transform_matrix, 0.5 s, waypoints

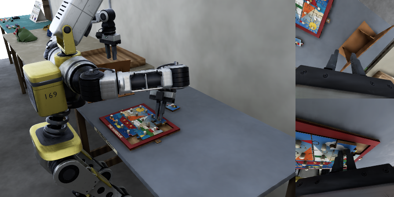R 372 -130 841, -42 -27 -87, 55 -84 0, 10. L 324 224 1050, 0 0 -100, -29 96 0, 34. Base. Camera -243 -1065 1486, 46 77 -44, 85 -53 -4
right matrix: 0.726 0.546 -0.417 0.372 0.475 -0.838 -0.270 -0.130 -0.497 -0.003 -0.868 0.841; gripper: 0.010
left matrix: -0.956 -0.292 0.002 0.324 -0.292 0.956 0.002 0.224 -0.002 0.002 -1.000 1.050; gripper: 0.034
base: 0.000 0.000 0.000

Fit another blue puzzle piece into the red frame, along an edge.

right matrix: 0.726 0.546 -0.418 0.372 0.475 -0.838 -0.269 -0.130 -0.497 -0.003 -0.868 0.831; gripper: 0.000
left matrix: -0.955 -0.298 -0.003 0.324 -0.298 0.955 0.001 0.224 0.003 0.002 -1.000 1.050
